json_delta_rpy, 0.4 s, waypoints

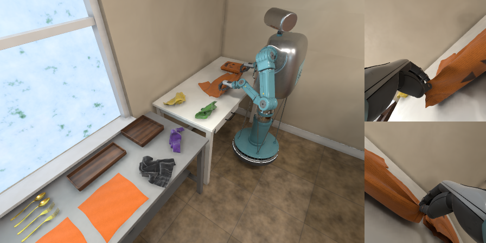R 359 -205 880, 48 0 -88, 88 0 48, 0, tips 16 45 122, 21 55 126, 4 55 125. L 359 213 881, 48 0 -88, -88 0 -48, 0, tips 19 -45 121, 22 -60 126, 4 -54 124. Base. Camera -271 1543 1759, 48 -59 -65, -79 -61 -4

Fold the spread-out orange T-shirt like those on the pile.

{"right": {"position": {"x": -19.3, "y": -0.6, "z": -26.1}, "thumb": {"thumb_x": 4.8, "thumb_y": 32.2, "thumb_z": -19.3}, "index": {"index_x": -1.9, "index_y": -25.7, "index_z": -13.5}, "middle": {"middle_x": 0.6, "middle_y": -12.8, "middle_z": -6.7}}, "left": {"position": {"x": -19.3, "y": -0.8, "z": -26.0}, "thumb": {"thumb_x": 2.0, "thumb_y": -29.2, "thumb_z": -17.2}, "index": {"index_x": -3.2, "index_y": 27.4, "index_z": -13.3}, "middle": {"middle_x": 0.8, "middle_y": 9.3, "middle_z": -5.2}}}
